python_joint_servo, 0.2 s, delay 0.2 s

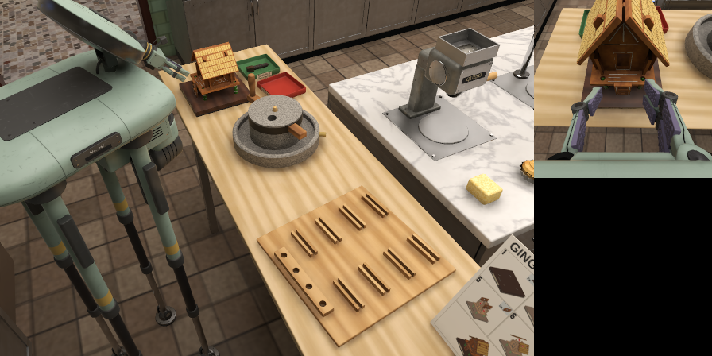R joints -99 67 45 104 84 98 24, 596 363 149, 65 -27 -71, -39 -92 0, 66. Torso joints 619. Base. Camera -289 -984 1045, 51 52 -69, 68 -73 -5
arm.servo_j([-1.727, 1.166, 0.777, 1.817, 1.475, 1.703, 0.411])
arm.gripper.move(0.066)
torso.move(0.619)
base.move(0.000, 0.000, 0.000)

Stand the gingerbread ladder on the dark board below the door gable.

arm.servo_j([-1.731, 1.233, 0.728, 1.777, 1.414, 1.741, 0.399])
